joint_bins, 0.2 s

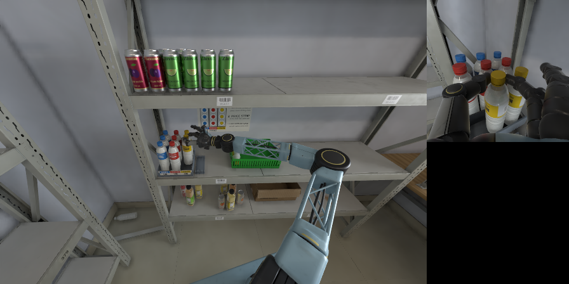R joints 61 78 88 112 0 1 11, 830 135 1154, 62 78 -11, 78 -62 0, 22, tips 0 -23 174, 30 95 176, 0 22 176, -30 102 174. Torso joints 481. Base. Head -15 34. Camera 26 180 1651, 80 -22 -56, -27 -96 0

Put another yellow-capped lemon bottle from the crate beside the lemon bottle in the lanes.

128 129 129 125 128 136 127 11 128 128 128 128 128 128 128 128 128 128 128 128 128 128 128 128 128 128
